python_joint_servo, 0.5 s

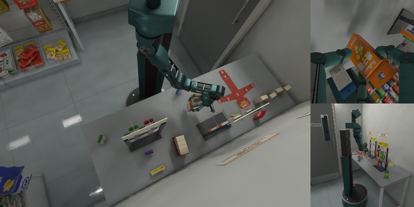R joints -84 31 72 -2 -108 152, 169 364 107, 26 -65 -71, 26 -66 70, 57, tips 0 -32 151, 34 20 152, -34 20 152. Torso joints 753. Base. Camera 641 107 1226, -35 -1 -94, -21 97 7
arm.servo_j([-1.470, 0.549, 1.258, -0.040, -1.878, 2.657])
arm.gripper.move(0.057)
arm.move_thumb(0.000, -0.032, 0.151)
arm.move_index(0.034, 0.020, 0.152)
arm.move_middle(-0.034, 0.020, 0.152)
torso.move(0.753)
base.move(0.000, 0.000, 0.000)

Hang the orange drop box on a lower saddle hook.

arm.servo_j([-1.557, 0.539, 1.338, -0.062, -1.927, 2.355])
arm.gripper.move(0.042)
arm.move_thumb(0.000, -0.032, 0.152)
arm.move_index(0.026, 0.015, 0.151)
arm.move_middle(-0.026, 0.015, 0.151)
